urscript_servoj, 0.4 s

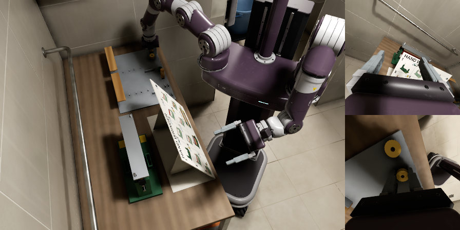R joints 114 76 2 70 -1 32 -144, -137 -635 28, 0 1 -100, -52 86 1, 30. L joints -3 -2 51 115 -51 -60 -145, 445 15 344, 63 -71 -32, -63 -70 34, 94. Torso joints 805. Base. Camera 942 119 1170, -52 -31 -80, -47 88 -3
servoj([1.9833, 1.3269, 0.0436, 1.2154, -0.0145, 0.5666, -2.5137]) # right
rq_move(173) # right
servoj([-0.0546, -0.0431, 0.8936, 2.0000, -0.8938, -1.0497, -2.5383]) # left
rq_move(0) # left
set_torso([0.805])
set_base([0.000, 0.000, 0.0000])

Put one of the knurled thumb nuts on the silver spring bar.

servoj([1.9312, 1.2210, 0.0823, 1.3356, -0.0153, 0.5135, -2.4606]) # right
rq_move(188) # right
servoj([-0.0537, -0.0421, 0.8935, 1.9991, -0.8948, -1.0500, -2.5380]) # left
set_base([0.000, 0.000, -0.0001])
